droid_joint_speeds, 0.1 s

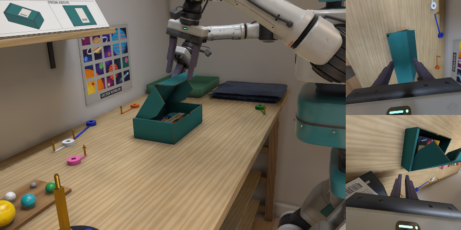R joints 92 39 -93 63 -63 65 24, 643 -181 909, 22 52 -82, 4 84 54, 13. L joints 124 5 -110 76 -66 78 -28, 526 -11 1016, 24 -1 -97, 97 -5 24, 70. Torso joints 294. Base. Camera 65 983 1216, 42 -85 -31, -90 -43 -4

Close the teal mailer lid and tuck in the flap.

[-0.34, -0.73, 0.26, -1.18, 0.36, 0.15, -0.63, 0.90, 0.01, -0.01, 0.00, 0.00, 0.00, 0.00, 0.01, 0.46, 0.000, 0.000, 0.000, 0.00]
